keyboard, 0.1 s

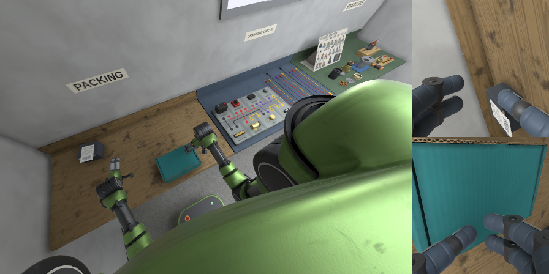R -105 782 350, -61 77 -19, -63 -61 -48, 6, tips 0 -12 146, 12 11 146, -12 11 147. L -505 756 257, -39 37 85, -17 87 -46, 33, tips 0 26 146, 12 -24 146, -12 -24 147. Base. Camera 919, 0 87 50, 100 0 0

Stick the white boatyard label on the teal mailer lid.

L> a21 f3 w3 q1 l3 z7
